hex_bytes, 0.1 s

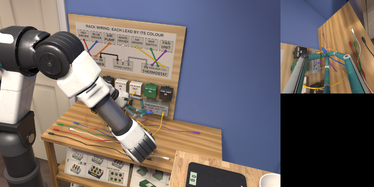R 47 681 985, 70 65 29, -61 76 -24, 0, tips 0 -3 197, 4 2 201, -5 2 200. Base. Camera 1629, 2 50 87, 100 -4 0

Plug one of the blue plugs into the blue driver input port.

6FA87374381A75F791AB1800800800800800800800800800800800800
